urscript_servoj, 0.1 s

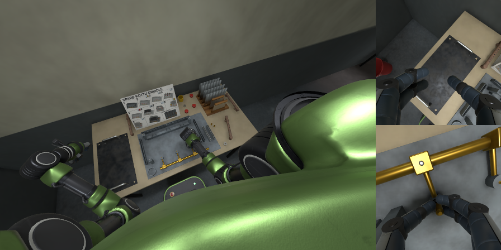R joints -12 -6 85 -27 -92 -63, 390 -182 43, 4 16 -99, 22 96 17, 4, tips 0 -12 144, 12 5 142, -12 13 145. L joints 33 1 126 36 -99 97, 481 413 356, 32 30 -90, 57 -82 -7, 30, tips 0 24 146, 12 -23 147, -12 -23 147. Torso joints 816. Base. Camera 92 -25 1003, 44 -19 -88, -39 -92 0
servoj([-0.2178, -0.1111, 1.4809, -0.4770, -1.6089, -1.0930]) # right
rq_move(246) # right
set_thumb([0.000, -0.012, 0.144]) # right
set_index([0.012, 0.005, 0.142]) # right
set_middle([-0.012, 0.013, 0.145]) # right
servoj([0.5678, 0.0221, 2.2027, 0.6290, -1.7295, 1.6996]) # left
rq_move(194) # left
set_thumb([0.000, 0.024, 0.146]) # left
set_index([0.012, -0.023, 0.147]) # left
set_middle([-0.012, -0.023, 0.147]) # left
set_torso([0.816])
set_base([0.000, 0.000, 0.0000])

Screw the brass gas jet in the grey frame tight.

servoj([-0.3340, -0.1506, 1.4942, -0.6978, -1.4018, -1.4151]) # right
rq_move(231) # right
set_thumb([0.000, -0.017, 0.146]) # right
set_index([0.012, 0.013, 0.146]) # right
set_middle([-0.012, 0.015, 0.146]) # right
servoj([0.5690, 0.0204, 2.2065, 0.6300, -1.7310, 1.6997]) # left
set_thumb([0.000, 0.024, 0.145]) # left
set_index([0.012, -0.023, 0.146]) # left
set_middle([-0.012, -0.023, 0.146]) # left
set_base([0.000, 0.000, 0.0001])
